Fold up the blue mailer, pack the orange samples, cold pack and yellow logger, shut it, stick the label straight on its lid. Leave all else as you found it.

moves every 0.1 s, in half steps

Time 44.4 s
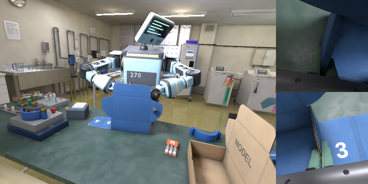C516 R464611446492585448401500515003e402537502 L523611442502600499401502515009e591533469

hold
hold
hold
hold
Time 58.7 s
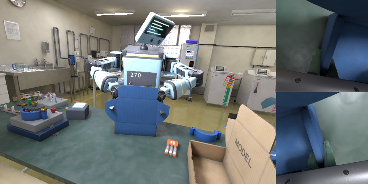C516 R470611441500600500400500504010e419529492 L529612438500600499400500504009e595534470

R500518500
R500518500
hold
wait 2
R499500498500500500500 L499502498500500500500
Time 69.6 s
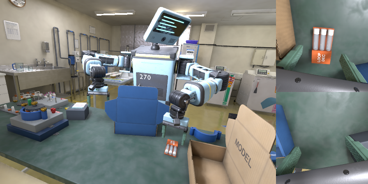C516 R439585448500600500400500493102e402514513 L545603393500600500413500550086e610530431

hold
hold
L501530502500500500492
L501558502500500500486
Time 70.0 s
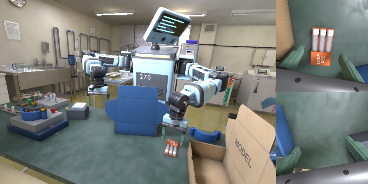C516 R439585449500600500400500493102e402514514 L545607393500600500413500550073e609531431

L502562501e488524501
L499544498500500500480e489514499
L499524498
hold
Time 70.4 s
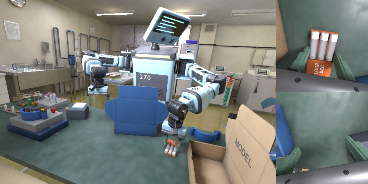C516 R439585449500600500400500493102e402514513 L545614393500600500413500550054e607535431

hold
hold
hold
L502496501
L508454498
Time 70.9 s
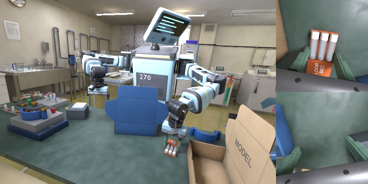C516 R439585448500600500400500493102e402514513 L545614393500600500413500550054e607535431

L517404495
L529380500
L546394514500498500500e558446513
L569422532500496500500e577456524
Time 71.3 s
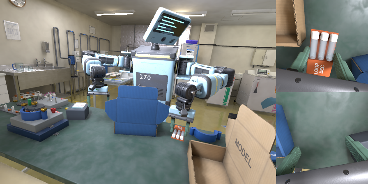C516 R439585449500600500400500493102e402514514 L553590394500600499413500549054e617525433

L587448550500494500500e596470537
L587472571502490499500e599486547
L573482588502486499500e589492552
L540492603500478500500e566496544
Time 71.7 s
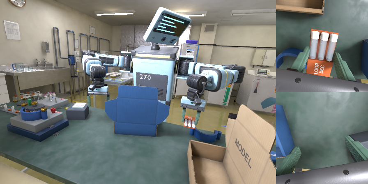C516 R439585448500600500400500493102e402514514 L570584410500600499409500541054e637521442

L506498615500470500500e542500530
L479504618502466499500e513504511
L459504611502466499500e487504491
L429508587502470499500e450506464
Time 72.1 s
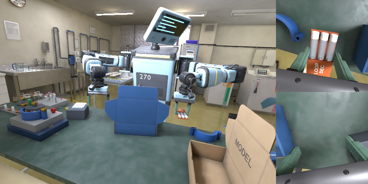C516 R439585449500600500400500493102e402514514 L564585434500600499402500518054e642521445

L403508554502476499500e413506443
L386506524502484499500e389506440
L381506505502488499500e379506447
L386502495501492502500e389504461
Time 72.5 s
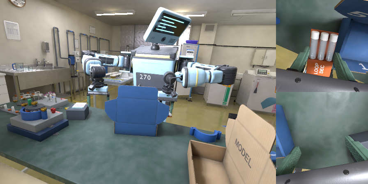C516 R439585448500600500400500493102e402514513 L540586439501600500400501507054e620522433

L398504493501494502500
L410504492
L417504492
L421504493
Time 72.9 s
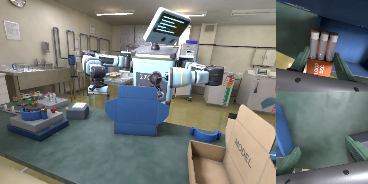C516 R439585448500600500400500493102e402514513 L521587437500600500400500505054e600524429

L427504494
L455502494
hold
L500500500
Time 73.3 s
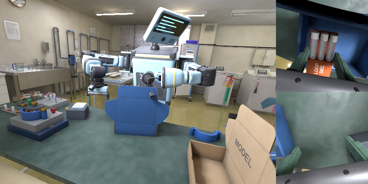C516 R439585448500600500400500493102e402514513 L513588437500600500400500505054e590525429

hold
R493502504500498500500 L500506500
R456504529500488500500 L499534498e498510501
R420508556500476500500 L501564498
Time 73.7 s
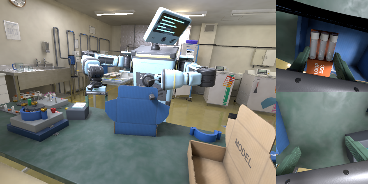C516 R433585453500600500401500487102e400514517 L513593436500600500400500505054e590526429

R402510571500472500500 L501580502
R400510574502472499500 L501578502
R400510572502470499500e471506596 L502568499
R401510570500470500500e479504593 L501556498
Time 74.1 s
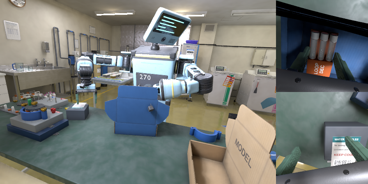C516 R412588468500600500406500465102e393516538 L514608436500600500400500505054e589535430

R399510570500470500500e485508594 L500542500
R398510573500472500500e491510586 L500530500498500501511
R400512572502472501500 L501518502
R402512571502470501500 L500498500
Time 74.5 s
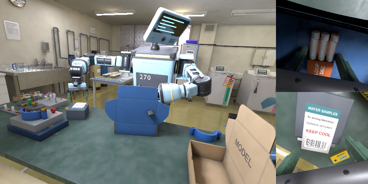C516 R391590484500600500416500446102e390519556 L514614437500600499400500505065e588539431

R401508568500470500500 L499444498500502500500
R401512570500470500500 L502400499500506500500e512442490
R407518568500472500500 L511378503500510500500e520428490
R421530558501476502500 L529386506500516500506e536434494
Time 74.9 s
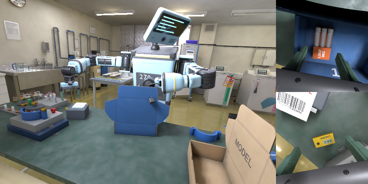C516 R371593498501600499429500430102e392521569 L515593437500600499401500510065e590528429

R453548534501486502500 L566426513502526499500
R482556511 L603466519502534499508
R500538500 L622498521502536499500
R503512497 L625508523499538498505
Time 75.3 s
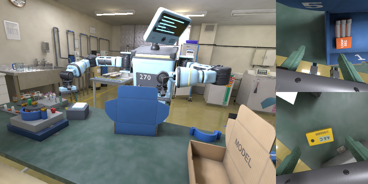C516 R367602501500600500432500427102e392522569 L537587440499600500406499534081e610523431

R500500500500500500500 L625514525499538498500e622496540
L624516525500538500504e624496554
R500500500 L624516519500538500500e623500567
L626516512501538498500e620502580
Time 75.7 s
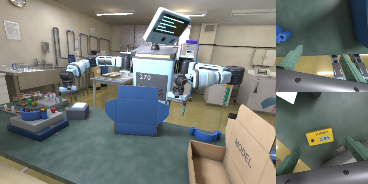C516 R367603501501600500432500427102e392522569 L563590445499600499420500559085e637522442

L623514494501534498500e613498591
L619510473499532498500
L615510451499528498500
L609510436500526500503
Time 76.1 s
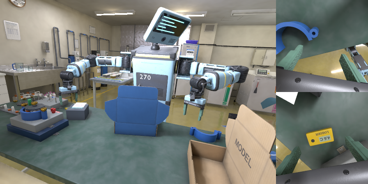C516 R367602501501600500432500427102e392522569 L589592437500600499435500576085e658522462

L605508429500524500500
L605508429499524498500
L605508429499524498500
L605508429499524498500
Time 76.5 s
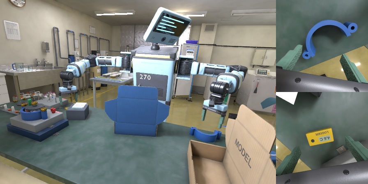C516 R367602501501600500432500427102e392522569 L611594422500600500449500586088e666522473

L605508429499524498500
L605506429500524500500
L605506429500524500500
L603508429498524499500
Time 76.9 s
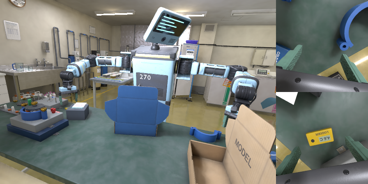C516 R367602501500600500432500427102e392522569 L634595406500600500464500593088e667522474

L602508427498524499500
L603508429499524498500
L599508430499522498500e473500458
L595510433499522498500e466502445
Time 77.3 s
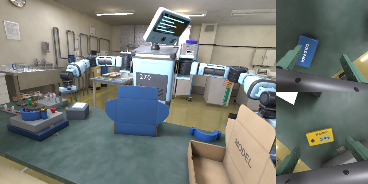C516 R367602501500600500432500427102e392522569 L655597391500600500480500598088e663523467

L577520443498518499500e462504448
L555538459499514498500e461516451
L531528477
L510516493499504498500
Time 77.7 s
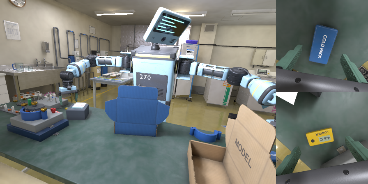C516 R367602501500600500432500427102e392522569 L666603384500600500488500599088e655525458

hold
hold
hold
hold
L499502498
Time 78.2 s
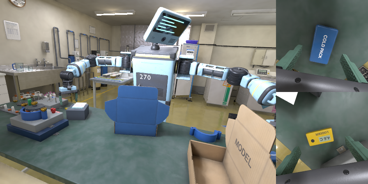C516 R367602501500600500432500427102e392522569 L666603384501600500489501599088e655525458

hold
L498500499
hold
hold
hold
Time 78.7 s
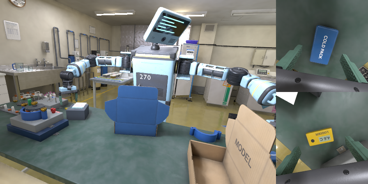C516 R367602501500600500432500427102e392522569 L666603384501600500489501599088e655526457

R506530498500500500492 L502530501501500502491
R510556497500500500486 L503556503501502502486
R508560498 L503562503
R504544499500500500480 L502544499500500500463
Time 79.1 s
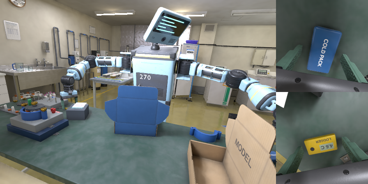C516 R368612501501600500432501427082e391524566 L666613384500600500490500600088e653529455

R501526502 L502524501
hold
hold
hold
R500504500500500500496
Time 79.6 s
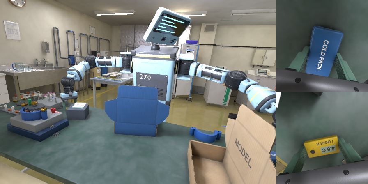C516 R368614501501600500432501427071e391524565 L666615384500600500490500599058e652531455

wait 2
R500496500 L498490499
R500452500 L498446499500498500500
R501404498498498501500 L496398501500496500500
R512382492 L484378511500492500500
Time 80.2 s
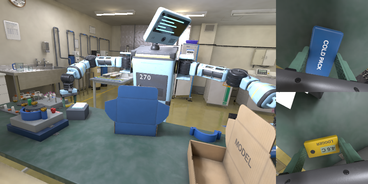C516 R368604500500600499432500427071e392523569 L666604384500600500488500599058e655526458

R531392485502496499500 L463390523500486500500
R559424465502492499500 L431428536500478500500
R583462449502490499500e494486473 L405466548502472499500
R600486441500490500500 L391488556502470501500
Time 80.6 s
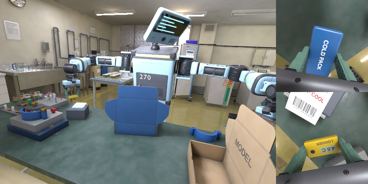C516 R380588494500600500436500423071e391520568 L653588392501600499473501596058e663521468

R603492438500490500500 L387494557501468502500
R607496438499490498500 L384496560501468502500
R605498439499490498500 L384498560502468501500
R605498437500490500500e503486422 L384498560502468501500
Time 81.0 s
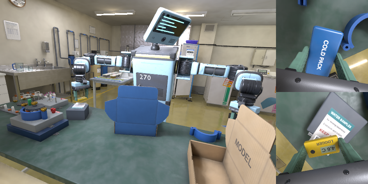C516 R402586481500600500442500419071e390518555 L629586404501600499452501588058e665522472

R605496437500490500500e508484412 L384498560502468501500
R605496437499490498500e516486408 L384500560501468502500e487492477
R607498438499490498500e521490405 L384500560501468502500
R605496439500490500500e529490403 L384496560501468502500
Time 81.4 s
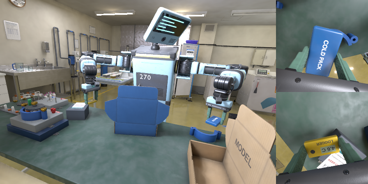C516 R424585467500600500448500415071e393515535 L604585417500600498432501574058e663520467

R605500439500490500500e536494400 L390500560502470501500
R605496437499490498500e543494403 L427498537502480501500
R602498442499490498500e549496407 L471500514
R568498462
